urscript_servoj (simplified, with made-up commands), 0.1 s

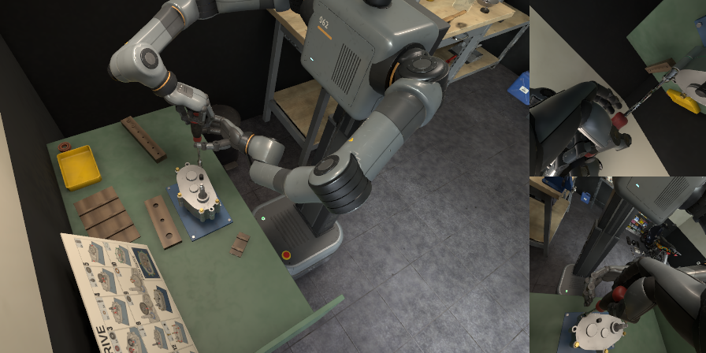R joints 61 50 -60 80 -68 102 70, 471 -113 1152, 0 0 -100, -88 47 0, 23, tips 17 27 123, 25 67 124, 6 66 125, -13 41 61. L joints 75 36 -119 103 -65 -52 51, 468 -111 1084, 94 -35 -1, 35 93 14, 52, tips 17 -12 123, 27 -81 125, 6 -81 124, -16 -81 121. Torso joints 844. Base. Camera 682 495 1807, -36 -45 -82, -86 50 10
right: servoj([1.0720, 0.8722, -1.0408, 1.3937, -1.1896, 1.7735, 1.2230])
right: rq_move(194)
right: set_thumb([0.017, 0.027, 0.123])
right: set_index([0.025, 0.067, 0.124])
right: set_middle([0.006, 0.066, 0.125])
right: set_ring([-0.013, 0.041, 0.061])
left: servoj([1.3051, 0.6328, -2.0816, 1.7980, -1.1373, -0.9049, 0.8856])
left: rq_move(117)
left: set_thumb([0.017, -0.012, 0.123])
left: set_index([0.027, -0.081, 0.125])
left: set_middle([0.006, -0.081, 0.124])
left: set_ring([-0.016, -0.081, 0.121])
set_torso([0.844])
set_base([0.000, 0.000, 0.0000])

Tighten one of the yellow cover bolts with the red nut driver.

right: servoj([0.9577, 1.0040, -0.9637, 1.5406, -1.1508, 1.5130, 1.5884])
right: rq_move(232)
right: set_thumb([0.018, 0.042, 0.119])
right: set_index([0.024, 0.059, 0.123])
right: set_middle([0.006, 0.058, 0.122])
right: set_ring([-0.013, 0.041, 0.059])
left: servoj([1.3053, 0.6331, -2.0814, 1.7996, -1.1365, -0.9057, 0.8837])
left: rq_move(116)
left: set_index([0.026, -0.081, 0.124])
